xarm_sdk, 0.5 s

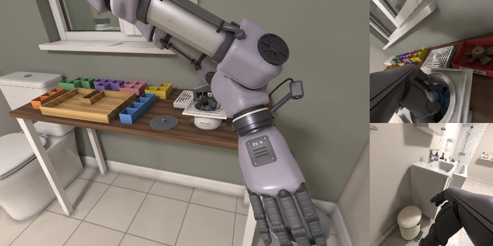R 606 -69 133, 41 15 -90, 35 -94 0, 96, tips 15 -12 123, 26 105 124, 5 106 125, -16 106 122, -40 102 103. L 303 330 67, 0 0 -100, 86 -51 0, 22, tips 15 -27 124, 22 -65 125, 5 -63 126, -11 -40 66, -27 -37 59. Base. Camera 553 -344 427, -40 76 -51, 90 44 -3
right.set_servo_cartesian([605.5, -69.0, 133.3, 180.0, -25.8, 20.2])
right.set_gripper_position(850)
right.move_thumb(15.0, -12.1, 123.1)
right.move_index(25.9, 105.4, 124.4)
right.move_middle(5.0, 106.3, 125.3)
right.move_ring(-16.1, 106.2, 121.7)
right.move_little(-39.7, 102.0, 103.2)
left.set_servo_cartesian([303.5, 330.3, 67.0, -179.8, 0.1, 59.5])
left.set_gripper_position(193)
left.move_thumb(15.3, -27.0, 124.3)
left.move_index(22.0, -64.5, 125.3)
left.move_middle(5.0, -63.2, 125.9)
left.move_ring(-11.3, -40.2, 65.7)
left.move_little(-27.0, -37.2, 59.2)
base.move(0.0, 0.0, 0.0)

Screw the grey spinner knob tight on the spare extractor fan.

right.set_servo_cartesian([605.6, -68.8, 133.5, 180.0, -25.8, 20.2])
right.move_thumb(15.0, -12.0, 123.1)
left.set_servo_cartesian([303.7, 329.9, 67.0, -179.8, 0.2, 53.7])
left.set_gripper_position(33)
left.move_thumb(16.3, -46.1, 118.9)
left.move_index(20.9, -54.6, 122.5)
left.move_middle(5.0, -52.1, 121.4)
left.move_ring(-11.3, -40.2, 63.2)
left.move_little(-27.0, -37.7, 56.7)
base.move(-0.1, 0.1, 0.0)
